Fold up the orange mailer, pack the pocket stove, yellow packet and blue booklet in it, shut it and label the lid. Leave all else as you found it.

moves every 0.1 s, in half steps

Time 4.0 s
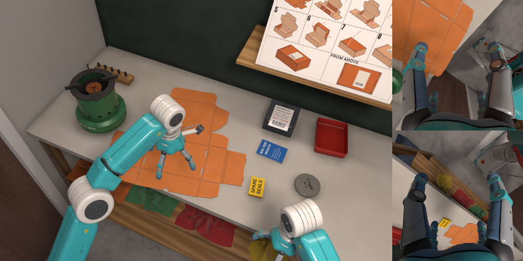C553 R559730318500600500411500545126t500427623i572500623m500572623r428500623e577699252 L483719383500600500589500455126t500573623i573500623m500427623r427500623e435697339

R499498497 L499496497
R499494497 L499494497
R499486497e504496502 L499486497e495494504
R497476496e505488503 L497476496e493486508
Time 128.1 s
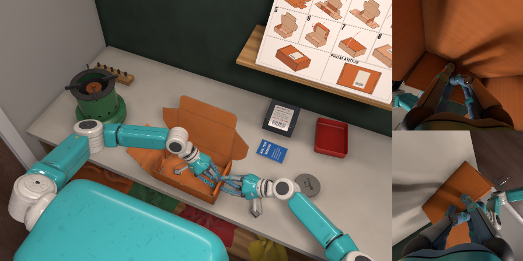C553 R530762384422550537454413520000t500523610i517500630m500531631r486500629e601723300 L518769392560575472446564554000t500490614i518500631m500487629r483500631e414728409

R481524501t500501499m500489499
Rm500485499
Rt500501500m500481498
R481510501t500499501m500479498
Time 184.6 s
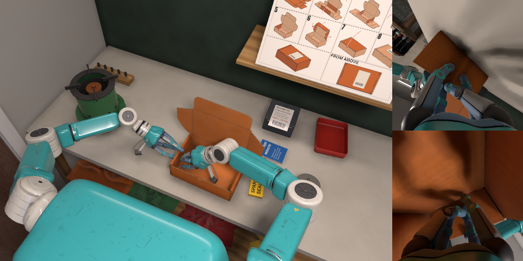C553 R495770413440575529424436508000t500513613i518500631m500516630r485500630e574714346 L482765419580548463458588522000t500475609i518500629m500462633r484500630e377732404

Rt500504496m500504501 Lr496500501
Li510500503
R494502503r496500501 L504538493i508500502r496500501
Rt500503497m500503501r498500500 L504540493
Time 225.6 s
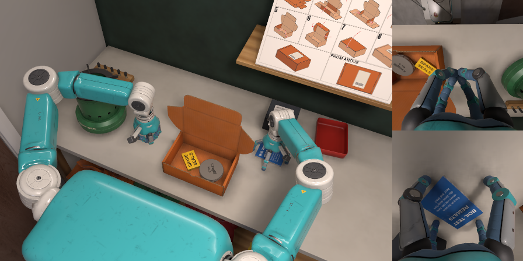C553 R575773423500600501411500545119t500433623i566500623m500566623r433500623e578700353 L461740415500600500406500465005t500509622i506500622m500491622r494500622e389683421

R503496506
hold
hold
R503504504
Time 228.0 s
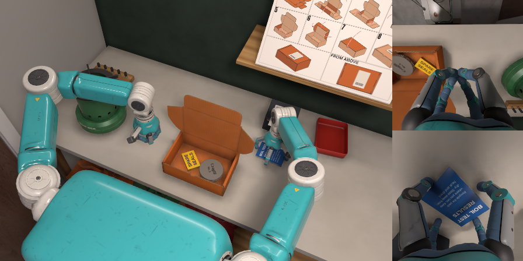C553 R576774426499600501410499545104t500437623i552500623m500555623r442500622e575702355 L461740415500600500406500465005t500509622i506500622m500491622r494500622e389683421

Rm500494500r508500501
Ri495500500m500494500
Ri495500500m500499500r507500501
Ri495500500
Ri494500501r507500501
Ri495500500r502500500
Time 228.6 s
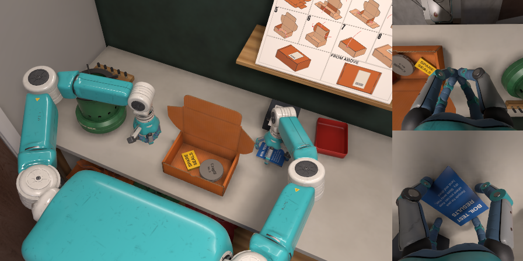C553 R576774425500600501410499544104t500436623i548500623m500553623r444500622e575702355 L461740415500600500406500465005t500509622i506500622m500491622r494500622e389683421

Ri495500500
Ri495500500
Ri495500500r502500501
Ri495500500
Ri495500500
R500504496i495500501
Ri495500500
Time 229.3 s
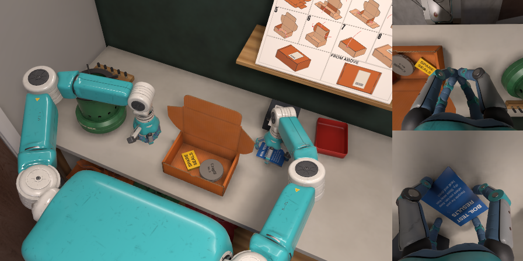C553 R576774425500600501410499544104t500436623i545500623m500553623r443500623e575702355 L461740415500600500406500465005t500509622i506500622m500491622r494500622e389683421

hold
Ri495500500
Rt500511501m500494501r507500501
Rt500518501i486500498m500484500r517500501
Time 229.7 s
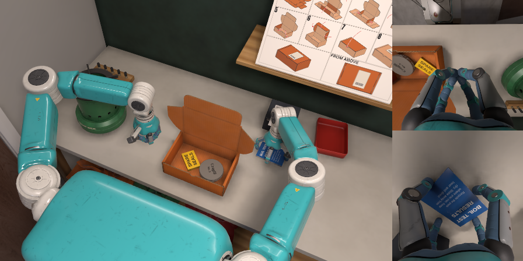C553 R576774425500600501410499544101t500439623i543500623m500553623r444500623e575702355 L461740415500600500406500465005t500509622i506500622m500491622r494500622e389683421

Rt500523500i476500495m500473498r528500499
Rt500522500i475500494m500469496r529500498
Rt500522499m500468495r520500498
Rt500523499i477501494m501470496r511501499
Ri477501494m501472497r511501500
Rt500522500i477501494m502471497r511501500
Ri477501494m502471496r511502499
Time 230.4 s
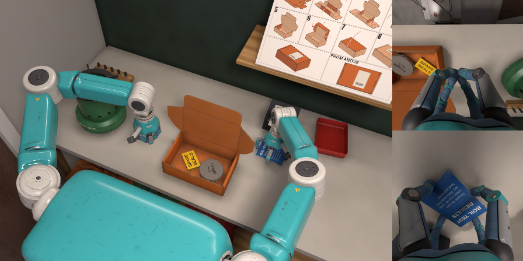C553 R577774426500600502411499545099t500441623i540500623m500553623r456500623e575702355 L461740415500600500406500465005t500509622i506500622m500491622r494500622e389683421

Ri477502494m503471496r512502499
Ri478502494m503471496r512502499
Ri477502494m503471496r512502499
Ri477503494m504471496r512503499
R498498495i477503494m504471496r512503499
R497490494t501522500i477503494m505471496r512503499
R493476487t501522500i477503494m505471496r511504499
R493460476498502499500t501522500i477503494m506471496r511504499
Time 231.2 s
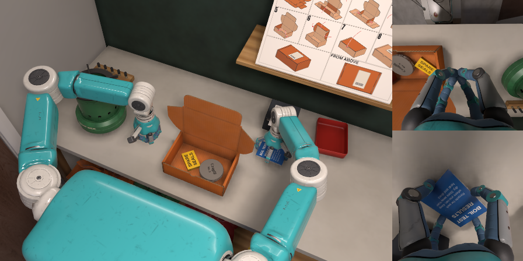C553 R576772424500600500410500544099t500441623i540500623m500553623r456500623e577700354 L461740415500600500406500465005t500509622i506500622m500491622r494500622e389683421

R508452456498510499500t501522500i477504493m506471496r510504499
R524448440500518500500t501522500i476504493m506471496r510504499
R523448428500522500500t501522500i476504493m506471496r510504499
R511450422500522500500t501521500i476504493m507471496r509504499e556452435 Le500498500
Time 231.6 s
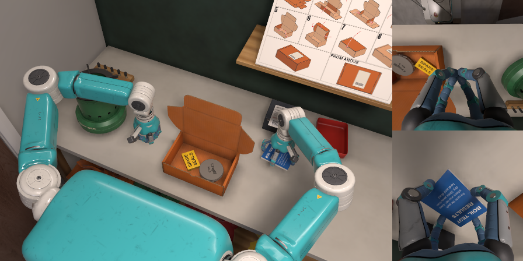C553 R579762413500600500416500554099t500441623i539500623m500553623r456500623e589691343 L461740415500600500406500465005t500509622i506500622m500491622r494500622e389683421

R492456418500524500500t501521500i476504493m507471496r509504499e548452433
R478462415498524499500t501521500i476504493m507471496r509505499e539460437
R466470411497524501500t501521500i476504493m507471496r508505499e532468442
R457474415497524501500t501521500i476504493m508471496r508505499e524468447
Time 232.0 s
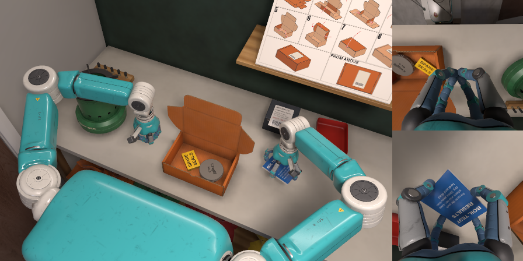C553 R575754395500600500427500569099t500441623i539500623m500553623r456500623e598682329 L461740415500600500406500465005t500509622i506500622m500491622r494500622e389682421

R445478422500524500500t501521500i476504493m508471496r508505499e518478459
R435484431500524500500t501521500i476505493m508471496r508505499e510484473
R423490453497526501500t501521500i476505493m508471496r507505499e495490504
R413494480497526501500t501520500i476505493m509471496r507505499e483492532
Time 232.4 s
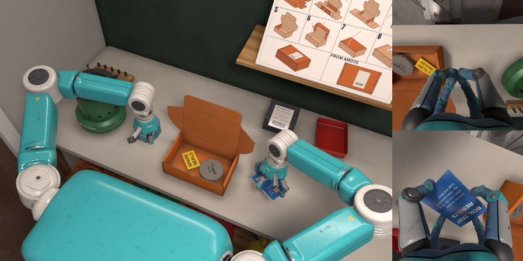C553 R561751381500600500441500581099t500441623i539500623m500553623r456500623e600678324 L461740415500600500406500465005t500509622i506500622m500491622r494500622e389682421

R408494509500526500500t501520500i476505493m509471496r507506500e469498556
R411496529500524500500t501520500i476505493m509471496r506506500e457500570
R413496539500524500500t501520500i476505493m509471496r506506500
R414498542500522500500t501520500i476505493m509471496r507506499
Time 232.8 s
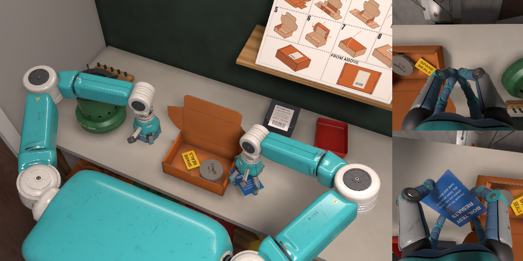C553 R541750386499600499458501591099t500441622i539500623m500553623r455500623e591678338 L461740415500600500406500465005t500509622i506500622m500491622r494500622e389682421

R418496546500516500500t501520500i476506493m509471496r507506499
R426498548500510500500t501520500i476506493m509471496r507506499
R431500551t501520500i476506493m509472496r506506499
R436502551t501520500i476506493m509472496r506507499e436508551
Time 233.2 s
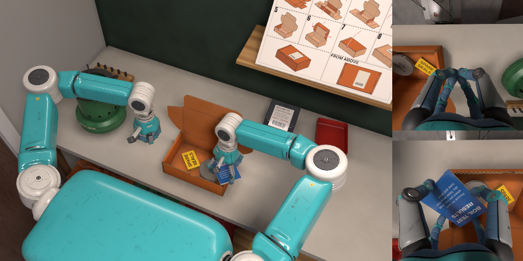C553 R525751397499600498465501594099t500441622i539500623m500553623r456500623e578680352 L461740415500600500406500465005t500509622i506500622m500491622r494500622e389682421

R440506552t501520501i476506493m509472496r506507500
R449508547t501519501i476506493m509472496r506507500
R470504527t501519501i476506493m509472496r506507500
Rt501519500i476507493m509472496r506507499
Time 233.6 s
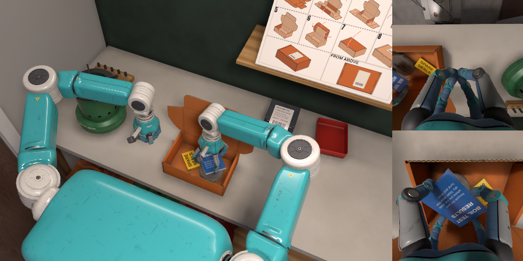C553 R514752407499600498465501594099t500440623i539500623m500553623r455500623e566682360 L461740415500600500406500465005t500509622i506500622m500491622r494500622e389682421

R501496498t501519500i476507493m509472496r506507499
Rt501519500i476507493m509472496r506507499
R500502500t501519501i476507493m509472496r506508500
R499526502503502499500t501519501i476507493m509472496r506508500
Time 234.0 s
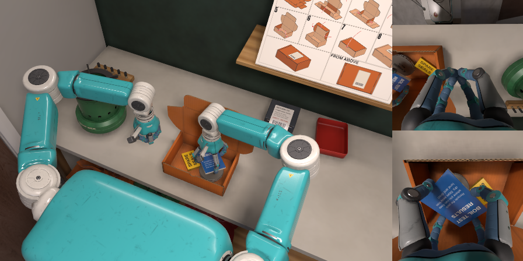C553 R514753407499600499465501594099t500440622i539500623m500553623r455500623e566683360 L461740415500600500406500465005t500509622i506500622m500491622r494500622e389682421

R498550504504502497500t501519501i476507493m509472496r506508500
R496552503t501519501i476507493m509472496r506508500
R498542499t501519501i476507493m509472496r506508500
R499530497t501519500i476507493m509472496r506508499
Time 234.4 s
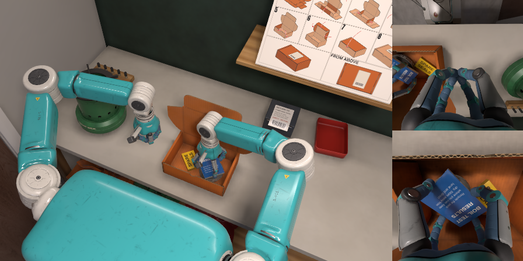C553 R514763407500600500466500594099t500440622i539500623m500553623r455500623e565689361 L461740415500600500406500465005t500509622i506500622m500491622r494500622e389682421

R499520497t501514501i481503496m503479499r505503500
R498508499t500505501i494502499m502493500r502502500
Rt500499500i501500500m500501500r499500500
Rt500498500i502500500m500502500r498500500
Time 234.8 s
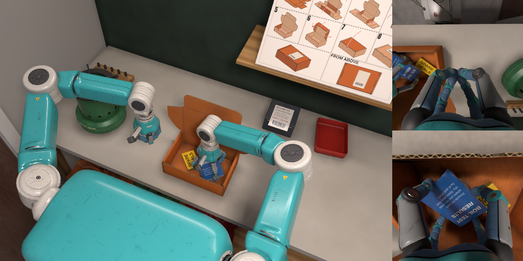C553 R514767407500600500466500594101t500439622i541500623m500554623r455500623e565691361 L461740415500600500406500465005t500509622i506500622m500491622r494500622e389682421

Rt500497500i502500500m500503500r496500500
Rt500496499i503500500m500504500r495500500
Rt500492500i520500500m500511500r484500500
Rt500495500i522500500r483500500
